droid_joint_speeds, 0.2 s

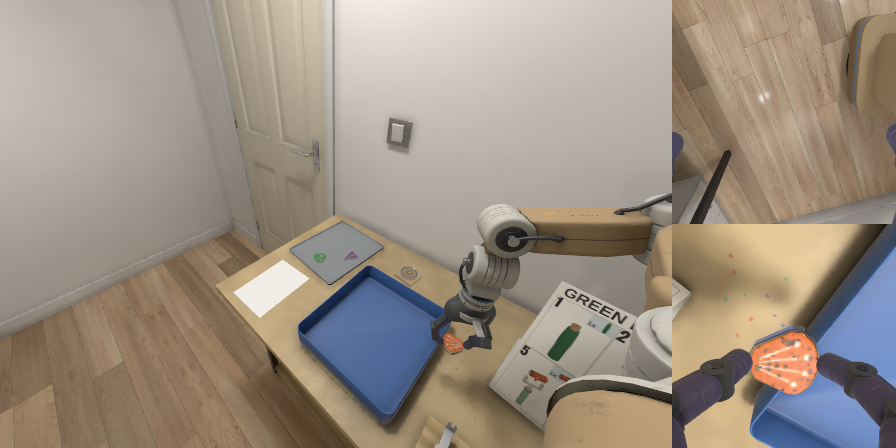R joints 72 82 -89 126 -77 -12 83, 236 -435 126, 0 0 -100, 65 76 0, 41, tips 0 -29 146, 0 29 146. L joints 131 23 79 107 71 32 -140, 136 615 339, 0 0 -100, 0 -100 0, 126, tips 0 75 146, 0 -74 147. Torso joints 551. Base. Head -30 35. Camera 95 -44 677, 71 -41 -58, -50 -87 0

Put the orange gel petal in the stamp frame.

[0.00, 0.00, 0.00, 0.00, 0.00, 0.00, 0.00, 0.79, 0.000, 0.000, 0.000, 0.000, 0.000, 0.000, 0.00, 0.00, 0.00, 0.00, 0.00, 0.00, 0.00, 0.00, 0.000, 0.000, 0.000, 0.000, 0.000, 0.000, 0.000, -0.321, -0.079, -0.09, 0.00, 0.00]
